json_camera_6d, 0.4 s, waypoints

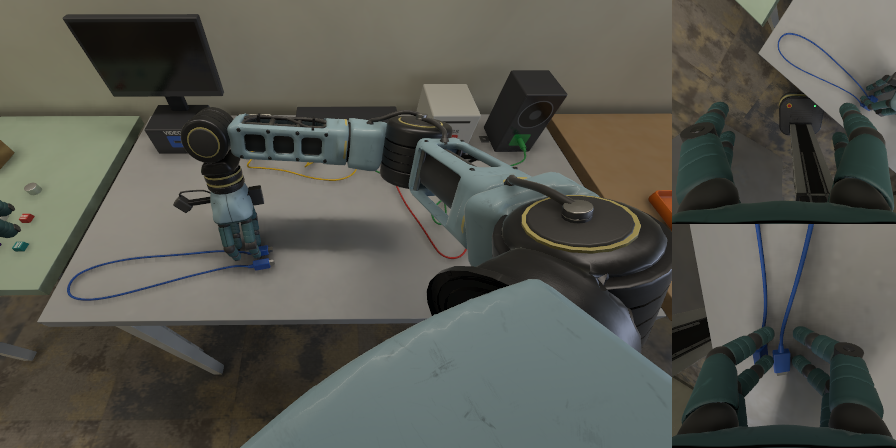R -173 44 582, 7 81 59, -19 -57 80, 18, tips 19 -17 131, 19 17 131, -19 17 131, -19 -20 132. L -413 27 301, 0 57 82, 77 -53 37, 112, tips 19 66 131, 19 -66 131, -19 -66 131, -19 66 131. Base. Head -40 55. Camera 526, 0 -57 -82
{"right": {"position": [-0.173, 0.044, 0.582], "rotation": [-0.979, 0.167, -0.115, -0.191, -0.567, 0.802], "gripper": 0.018, "thumb": [0.019, -0.017, 0.131], "index": [0.019, 0.017, 0.131], "middle": [-0.019, 0.017, 0.131], "ring": [-0.019, -0.020, 0.132]}, "left": {"position": [-0.413, 0.027, 0.301], "rotation": [-0.642, -0.629, 0.439, 0.766, -0.527, 0.367], "gripper": 0.112, "thumb": [0.019, 0.066, 0.131], "index": [0.019, -0.066, 0.131], "middle": [-0.019, -0.066, 0.131], "ring": [-0.019, 0.066, 0.131]}, "base": [0.000, 0.000, 0.000], "head": [-0.698, 0.961]}

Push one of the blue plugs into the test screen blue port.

{"right": {"position": [-0.170, 0.057, 0.581], "rotation": [-0.979, 0.164, -0.117, -0.201, -0.772, 0.603], "gripper": 0.019, "thumb": [0.019, -0.018, 0.131], "index": [0.019, 0.018, 0.131], "middle": [-0.019, 0.018, 0.131], "ring": [-0.019, -0.018, 0.132]}, "left": {"position": [-0.413, 0.027, 0.301], "rotation": [-0.642, -0.628, 0.439, 0.766, -0.526, 0.368], "gripper": 0.112, "thumb": [0.019, 0.066, 0.131], "index": [0.019, -0.066, 0.131], "middle": [-0.019, -0.066, 0.131], "ring": [-0.019, 0.066, 0.131]}, "base": [0.000, 0.000, 0.000], "head": [-0.697, 0.961]}
